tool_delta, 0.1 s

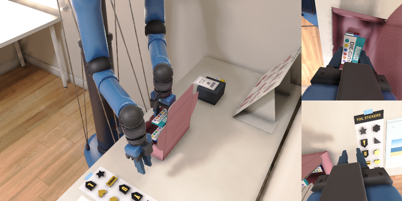R -23 818 622, 17 98 -11, -56 0 -83, 30. L 53 823 889, 3 100 -1, 82 -3 -57, 55. Base. Camera 937, 0 64 77, 100 0 0

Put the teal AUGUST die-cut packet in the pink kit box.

R500499500 L489500500500499500498 B500500500
